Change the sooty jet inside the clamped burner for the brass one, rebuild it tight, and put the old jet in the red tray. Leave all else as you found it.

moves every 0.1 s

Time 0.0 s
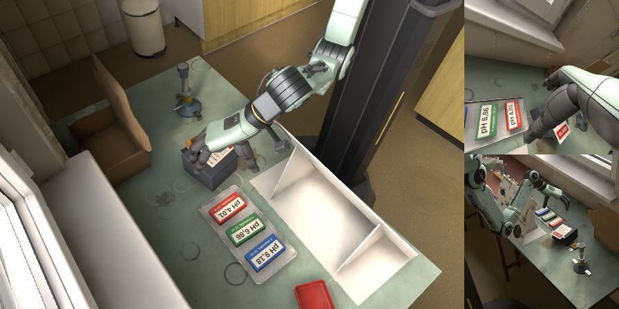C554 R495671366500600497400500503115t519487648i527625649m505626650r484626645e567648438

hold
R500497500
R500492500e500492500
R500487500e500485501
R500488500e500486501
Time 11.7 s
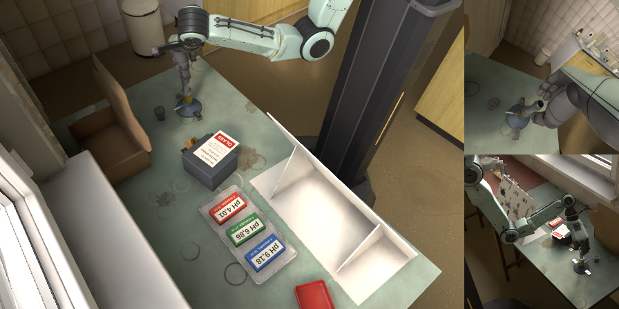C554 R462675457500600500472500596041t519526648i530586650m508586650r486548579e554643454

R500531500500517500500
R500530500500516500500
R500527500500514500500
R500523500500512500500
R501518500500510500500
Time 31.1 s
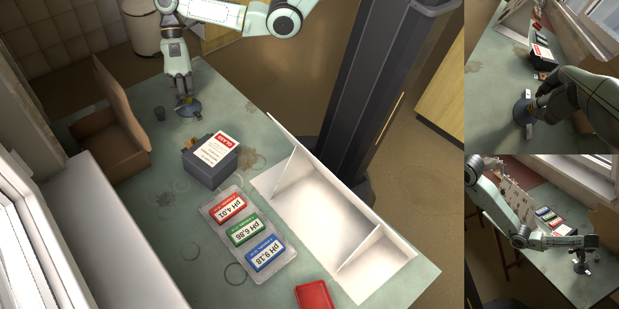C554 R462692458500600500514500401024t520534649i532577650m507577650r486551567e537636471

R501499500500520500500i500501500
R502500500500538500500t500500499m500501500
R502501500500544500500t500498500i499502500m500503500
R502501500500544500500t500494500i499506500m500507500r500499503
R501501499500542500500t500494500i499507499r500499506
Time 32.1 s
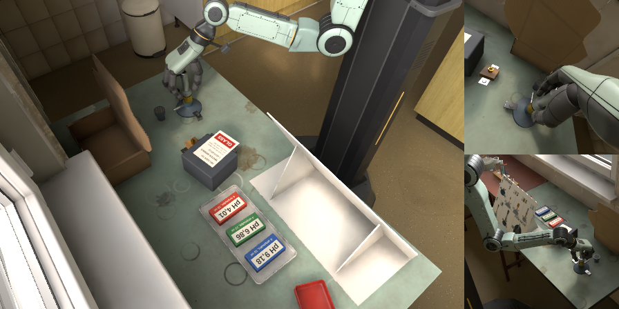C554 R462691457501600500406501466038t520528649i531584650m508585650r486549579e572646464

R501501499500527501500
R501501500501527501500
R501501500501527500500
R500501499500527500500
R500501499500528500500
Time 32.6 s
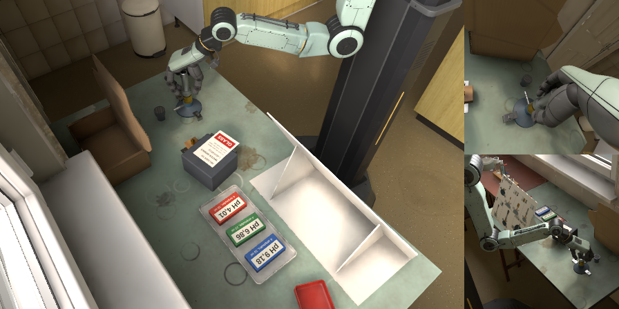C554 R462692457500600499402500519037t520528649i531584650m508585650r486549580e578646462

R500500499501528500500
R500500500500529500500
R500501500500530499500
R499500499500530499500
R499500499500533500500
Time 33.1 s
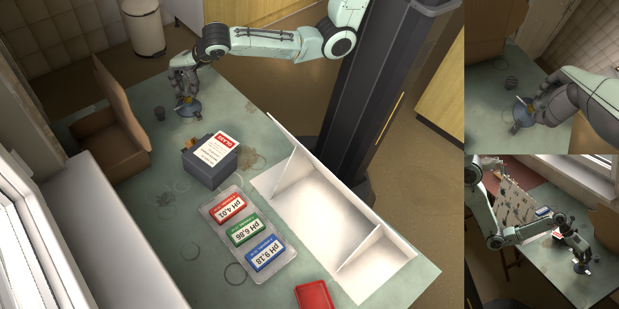C554 R462692457500600500428500569037t520528649i531584650m508585650r486549580e572646460

R499500499500536499500
R499500499500538499500
R499501499500541499500
R500501500500543499500
R500500500500534499500
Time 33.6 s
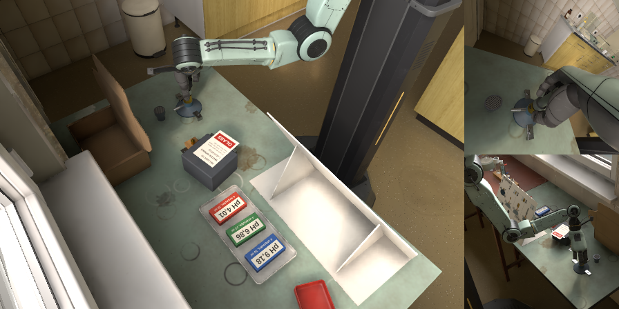C554 R462692457499600500496500600037t520528649i531584650m508585650r486549580e552642453

R500500500500516498500
R500500500
hold
hold
Rt500503500i500496500m501496499
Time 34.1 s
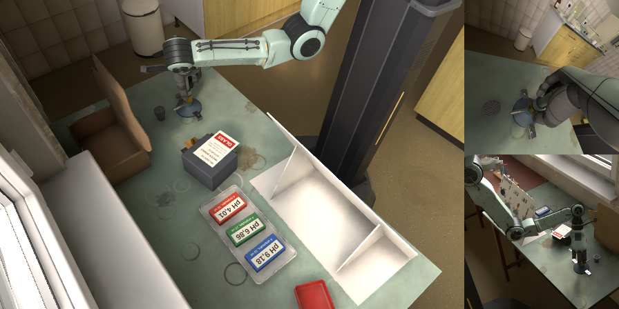C554 R462692457500600500503500600037t520528649i531584650m508585650r486549580e547640452

Rt500506500i500492500m501492499
Rt500509500i500490500m500489500
Rt500509500i500494500m500495500
Rt500499500i499499500m499500500
R501500499500497501500t501509497i499495498m500496497r500500498
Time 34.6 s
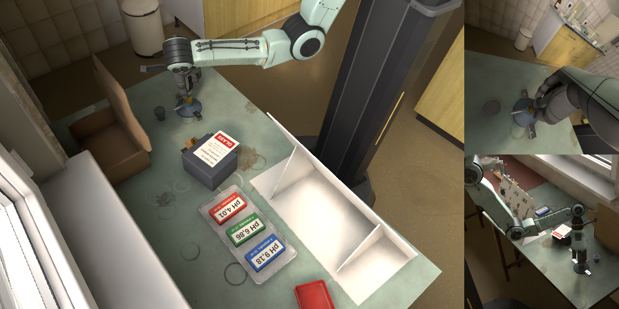C554 R462692457500600500503500600024t520534649i531577651m508578650r486549580e547640452

R501500500500481501500t502520493i498489496m499490495r500500496
R501500500499464500500t502527491i498485495m499487495
R501498500500458500500r500500497
R501498500500460501500m500488496r500500497
R501498500500461501500i498485495r500500497
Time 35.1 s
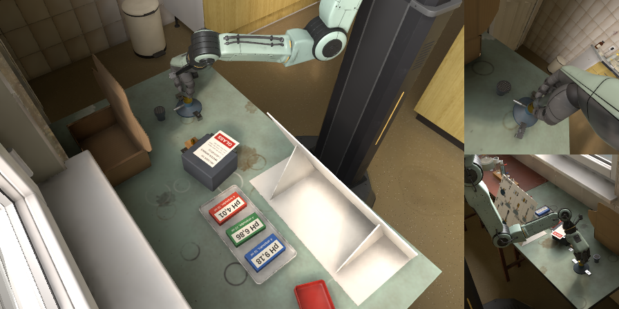C554 R462692457501600500446501584021t521536648i531576650m507576649r486549574e564645458

R501498500500464501500m500488495r500501497
R501498500500468501500r500501497
R500498500499469501500
R500498500499470501500t501525491r500501497
R500497500499471501500
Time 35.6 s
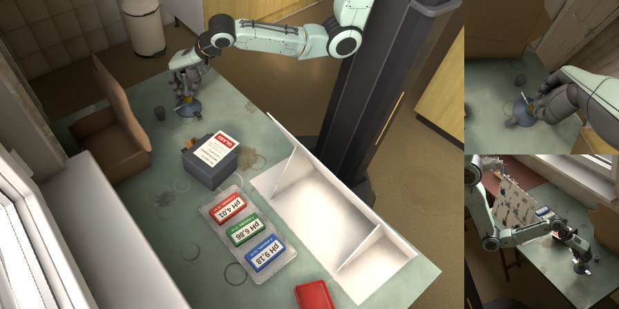C554 R462692457500600500405500531020t520536648i532575650m508576649r486550569e577646462

R500497500500472501500
R500497500500473501500r500501498
R500497500499473500500
R500497500499472500500
R500497500500472500500
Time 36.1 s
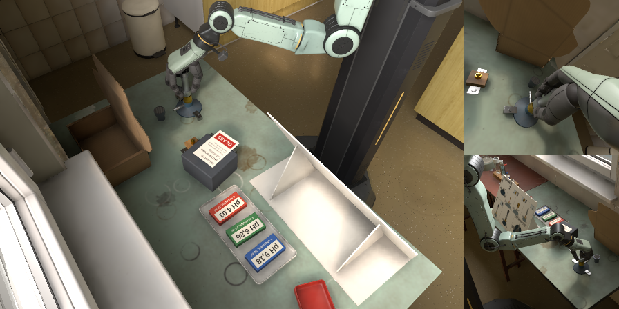C554 R462692457500600500403500478020t520536648i532575650m508576649r486551567e576646463

R500497500500473500500
R500497500499472500500
R500496500499469500500
R500496500500467500500
R500496500500465500500
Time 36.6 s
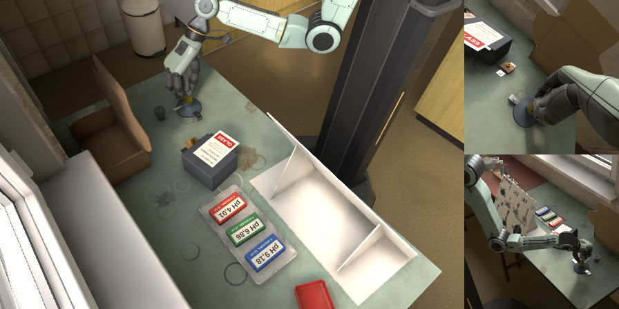C554 R462692457500600500431500427020t520536648i532575650m508576649r486551567e565645466

R500496500500461500500
R500496500500458500500
R500496500500456500500
R500496500500454499500
R500495500500464499500
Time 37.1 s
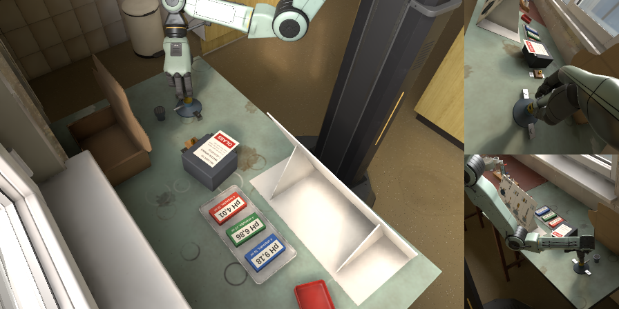C554 R462692458500600500506500400020t520536648i532575650m508576649r486551567e542638471

R500495500500484499500
hold
hold
R500495500500500500500
Rt500525491
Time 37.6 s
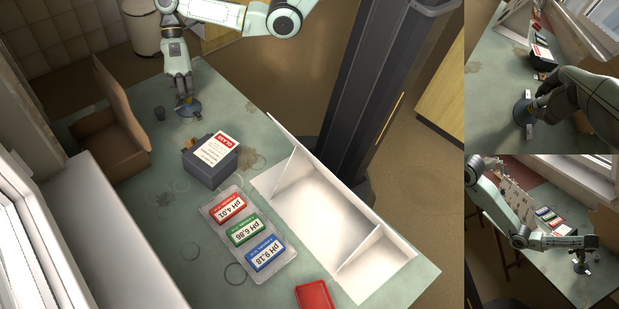C554 R462692458500600499514499401020t520536648i532575650m508576650r486551567e537636471

hold
R500496500t500513497i498493498m500494498
R500498500t501500500i500499500m500499500
Rt500499500i500501500m500501500
hold
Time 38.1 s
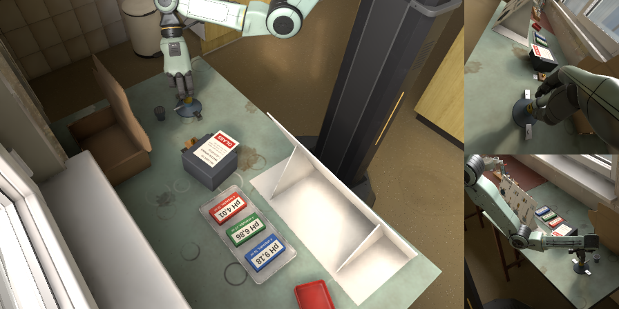C554 R462691458500600499514499401024t521534649i532577650m508577650r486551567e537636471

R501500500501510500500t500500499i500500499m500501499
R501501500501530500500t500499500i500501500
R502501500500542500500t500496500i500505500m500505500r500500501
R502500500499544500500t500493500i499508500m500506500r500498506
R501501499500544500500t499495500r500497508
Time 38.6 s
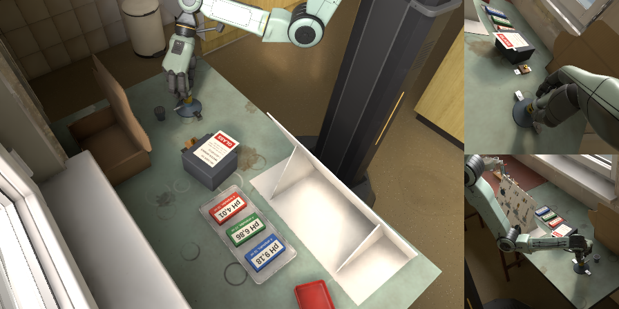C554 R462691458500600500460500408033t520530648i532582650m508582650r486551569e553642469

R501502499500541500500t499498500i499502500r500497508
R501501499500536501500r500499506
R501501500500534501500t500501500r500500504
R501501500500532500500
R501501500501529500500
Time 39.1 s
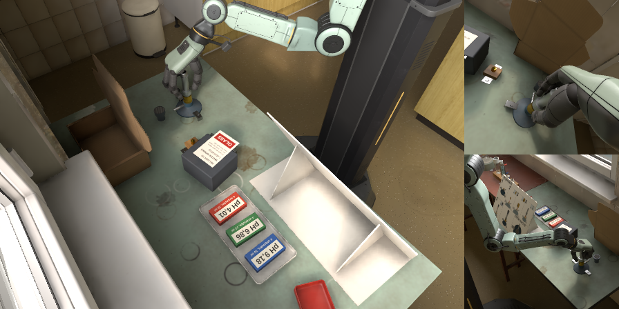C554 R462691457501600499408500461037t520528648i531584650m508584649r486548579e571646464

R501501499501528500500r500500501
R501501499501527501500
R500501499501527501500
R500500500500528500500
R500500500500528500500
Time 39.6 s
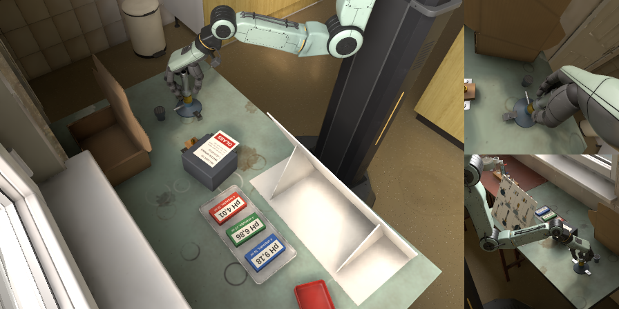C554 R462691457500600500400500508037t520528648i531584650m508584649r486548580e578646462

R500501499500527500500
R500501499500528500500
R500500500500529500500
R500500499500530499500
R500501499500532499500
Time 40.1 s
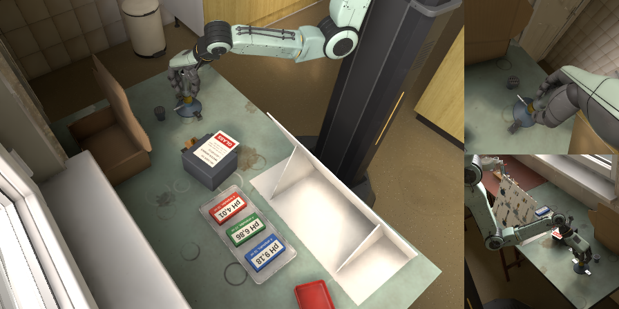C554 R462692457500600499420500560037t520528648i531584650m508584649r486548580e573646461

R499501500500535499500
R499500500500537499500
R499500499500539499500
R499501499500542499500
R499500500500541499500
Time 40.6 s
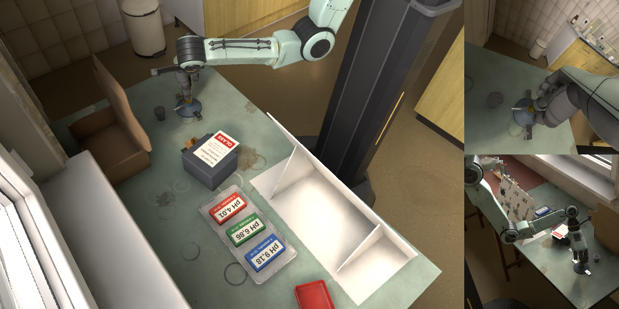C554 R462692457499600500481500598037t520528648i531584650m508584649r486548580e555643454

R500500500500525498500
R500500500500508498500
hold
hold
Rt500501500i500498500m501499500
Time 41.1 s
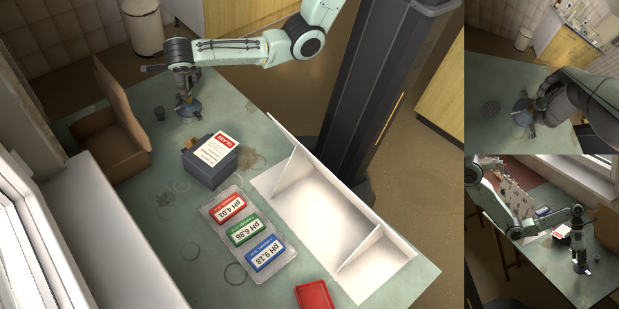C554 R462692457500600500503500600037t520528648i531584650m508584649r486548580e547640452

R500501499t500504500i500494500m501496500
Rt500508500i500491500m500492500
R501500500t500510500i500494500m500490500
Rt500503500i500499500m500495500
R501500500499497500500t500503499i499496499m500499499
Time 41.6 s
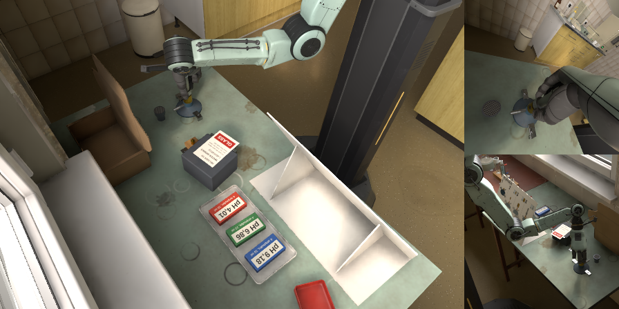C554 R462692457500600500502500600025t520534649i531578650m509577651r486548580e547640452

R500501500499481500500t501514496i498491498m499494497r500501497
R501500500500464500500t502522493i498487496m499490495r500500496
R501499500500458501500t502523492i498487496m499489496
R501499500500460501500t501525491i498486495m500489495r500500497
R501498500500461501500t501524492r500500497
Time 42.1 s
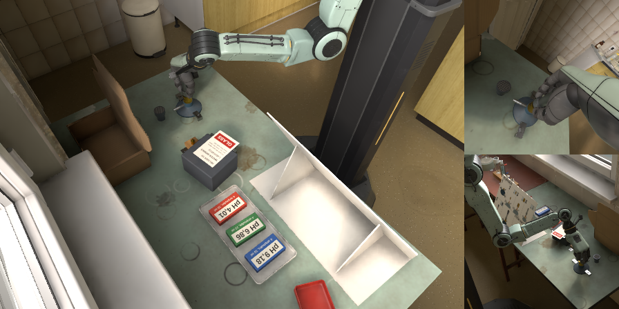C554 R462692457501600500440501580021t521536648i531577650m508576649r486549575e564645458

R500498500500464501500r500500497
R500498500500467501500r500501497
R501498500499469501500t500524492r500501497
R500497500499470501500
R500497500500471501500r500501497
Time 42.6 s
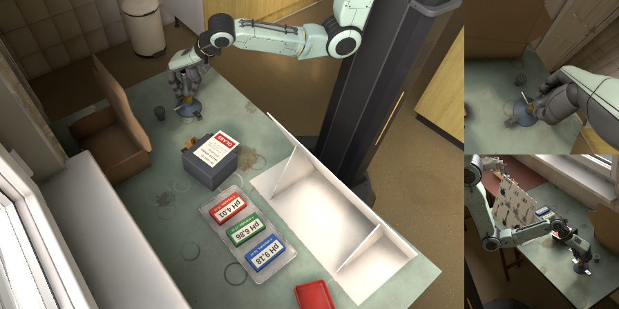C554 R462692457501600500405501531021t521536648i531576650m508576649r486550570e576646462

R500497500499472501500
R500497500499473501500
R500497500500473501500r500502499
R500497500500472501500
R500497500499472500500
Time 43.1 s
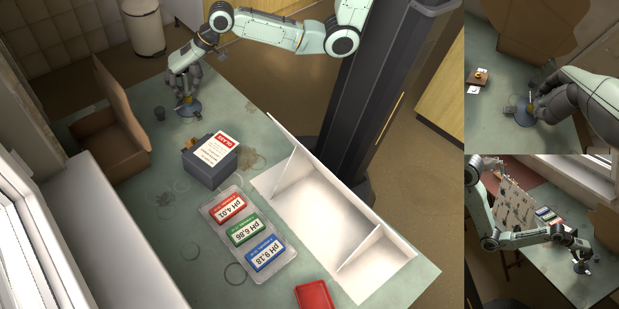C554 R462692457500600500403500478021t520536648i531576650m508577649r486552568e576646463

R500497500499473500500
R500497500500472500500
R500496500500469500500
R500496500500467500500
R500496500499465500500
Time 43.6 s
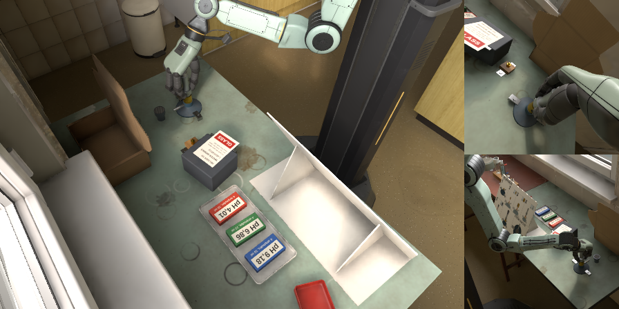C554 R462692458500600500431500427021t520536648i531576650m508577649r486552568e565645466

R500496499499461500500
R500496499500458500500
R500496500500456500500
R500496499500454500500
R500495499500464500500
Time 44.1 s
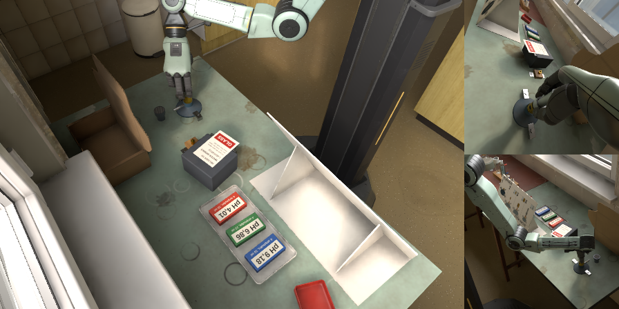C554 R462692458499600500506500400021t520536648i531576650m508576649r486552568e541638471

R500495499499484499500
R501495499500496499500
hold
hold
R501497499t500513496i499493498m500495498
R501498499t500501500i500501500m500500501
